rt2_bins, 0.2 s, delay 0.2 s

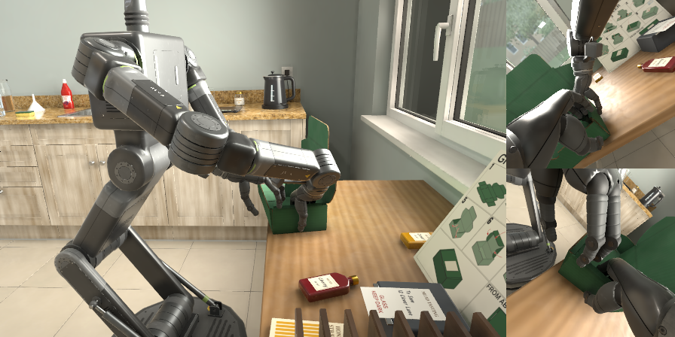R 452 -78 780, 0 0 -100, -40 92 0, 15, tips 15 40 122, 20 71 125, 5 70 125, -12 68 120, -28 89 109. L 366 -103 842, 36 3 -93, -93 -11 -36, 52, tips 15 -14 124, 21 -80 126, 4 -82 124, -12 -80 121, -28 -82 109. Base. Camera 525 -955 1216, -21 93 -29, 98 21 -3

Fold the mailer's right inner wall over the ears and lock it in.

0 128 128 128 128 128 128 254 130 136 123 128 123 126 128 125 127 128 127 128 128 127 128 128 128 127 128 128 128 121 128 128 128 128 128 128 128 128 128 128 128 128 128 128 128 128 128 128
